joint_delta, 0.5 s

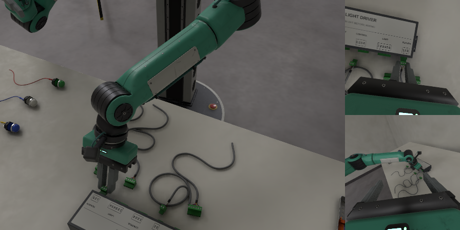R joints 40 26 -10 118 -104 77 -4, 592 -125 321, 45 84 -31, 85 -51 -15, 110. L joints 86 11 -104 45 -92 58 29, 850 111 35, 34 -6 -94, -16 -99 0, 14. Torso joints 639. Camera 1200 374 695, -66 -20 -72, -29 96 0

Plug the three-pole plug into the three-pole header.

R501499499495500499497500 L492482506459502488482486
